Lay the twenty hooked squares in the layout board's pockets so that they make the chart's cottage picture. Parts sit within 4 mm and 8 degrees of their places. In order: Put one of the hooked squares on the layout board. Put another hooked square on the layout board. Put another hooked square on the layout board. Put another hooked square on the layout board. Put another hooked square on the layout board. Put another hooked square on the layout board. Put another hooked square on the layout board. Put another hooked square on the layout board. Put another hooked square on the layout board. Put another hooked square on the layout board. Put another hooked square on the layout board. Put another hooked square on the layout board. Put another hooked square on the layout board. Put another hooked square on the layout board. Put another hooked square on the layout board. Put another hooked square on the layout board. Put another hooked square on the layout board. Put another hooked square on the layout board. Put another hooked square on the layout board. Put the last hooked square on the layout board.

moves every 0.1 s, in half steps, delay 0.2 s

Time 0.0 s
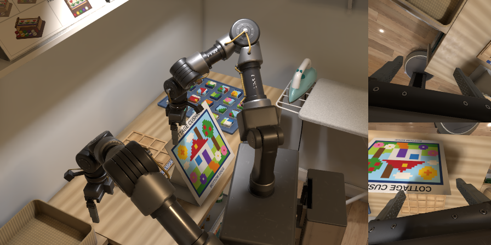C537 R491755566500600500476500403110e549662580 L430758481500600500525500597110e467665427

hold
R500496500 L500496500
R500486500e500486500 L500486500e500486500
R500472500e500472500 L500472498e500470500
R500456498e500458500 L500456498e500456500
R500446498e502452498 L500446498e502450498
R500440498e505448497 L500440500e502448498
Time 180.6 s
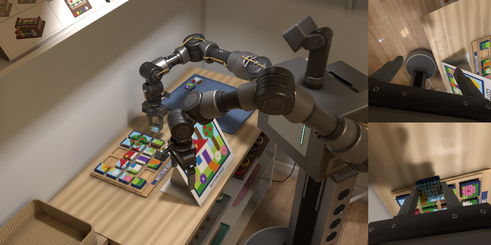C537 R458811647498600499590501456049e508725678 L494747501500600500455500589110e557654485

R405502415515410509500
R402502415518410509500
R406506416519412508500
R409506419519416505500
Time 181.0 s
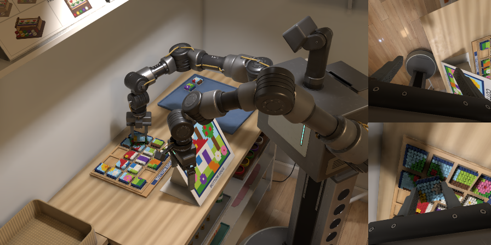C537 R439811631491599504599508514049e493726661 L494747501500600500455500589110e557654485

R414508426519422505500
R424510435518432503500
R436510446515444503500
R453512461511458501500
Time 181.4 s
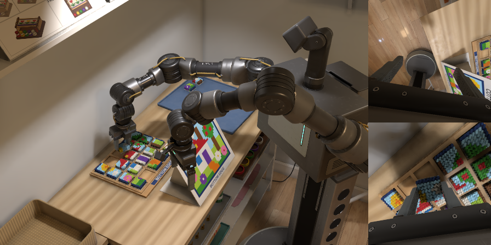C537 R422812615484598509575506566049e482727639 L494747501500600500455500589110e557654485

R469514474507472502500
R484512487504484502500
hold
hold
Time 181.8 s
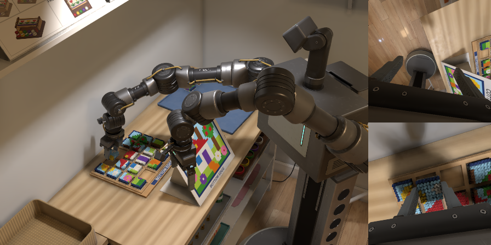C537 R412815606480597511551500586049e478728622 L494747501500600500455500589110e557654485

hold
hold
R498514501
R498528501
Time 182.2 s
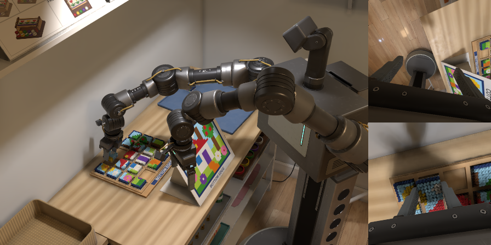C537 R411815606479597512549500587049e478728621 L494747501500600500455500589110e557654485

R498534501
R498524501
R500516500
R502512499500500500510
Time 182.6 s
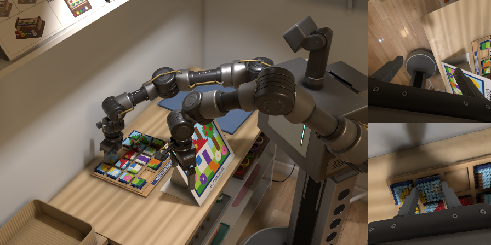C537 R411820606479597512549500587049e478731619 L494747501500600500455500589110e557654485

R500506500500500500504
R500502500
hold
R500498500
